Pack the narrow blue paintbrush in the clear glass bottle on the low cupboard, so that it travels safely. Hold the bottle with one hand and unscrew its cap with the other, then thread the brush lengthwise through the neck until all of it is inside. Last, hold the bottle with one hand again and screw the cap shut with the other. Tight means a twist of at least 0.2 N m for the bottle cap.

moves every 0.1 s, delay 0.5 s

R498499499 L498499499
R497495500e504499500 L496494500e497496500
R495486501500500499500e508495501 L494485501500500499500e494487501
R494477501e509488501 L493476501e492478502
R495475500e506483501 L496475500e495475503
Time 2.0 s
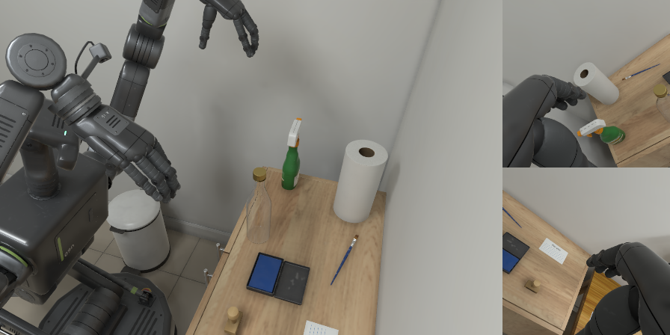C543 R454606361500600500595500468096t515488623i521606624m504606625r487607622l472604602e393606319 L486591454500600499405500532096t515512623i521394624m504394625r487393622l472396602e428605489

R500482498e505486501 L500482498e499479502
R505494497500500501500e505494500 L505494497500500501500e503490500
R506501497 L506501497
hold
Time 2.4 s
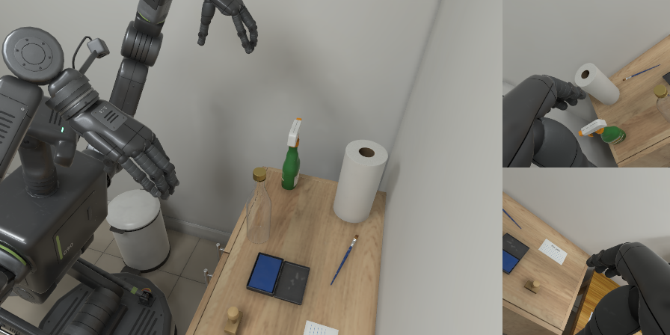C543 R453602361500600500595500468096t515488623i521606624m504606625r487607622l472604602e395605319 L485587454501600499405501532096t515512623i521394624m504394625r487393622l472396602e427604489

hold
hold
hold
L498498499
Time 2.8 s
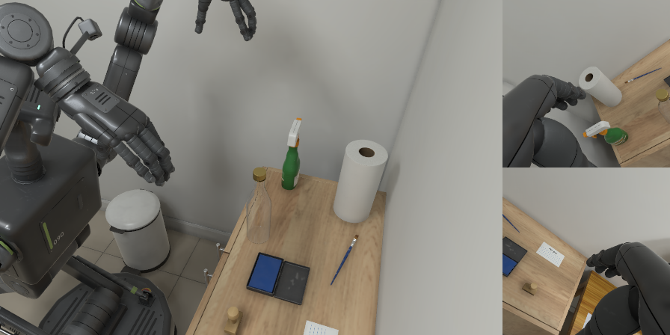C543 R453597361500600500595500468096t515488623i521606624m504606625r487607622l472604602e396600319 L485582454500600499405500532096t515512623i521394624m504394625r487393622l472396602e425596490

Ri498500500m500487500r500495501
Ri496500500m500461491r500472499l501485506
Ri495500500m501444468r501441477l505454502
Rm502456454r502443452l507438477
